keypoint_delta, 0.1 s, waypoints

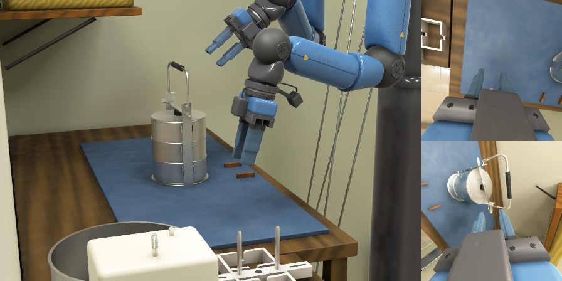R 11 221 1644, -74 64 -23, -61 -77 -19, 32. L 61 377 1295, -25 97 -8, -30 0 95, 36. Base. Camera 523, 0 26 97, 100 1 0

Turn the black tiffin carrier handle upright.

R503509503526531510478473494 L498500500 B500500500
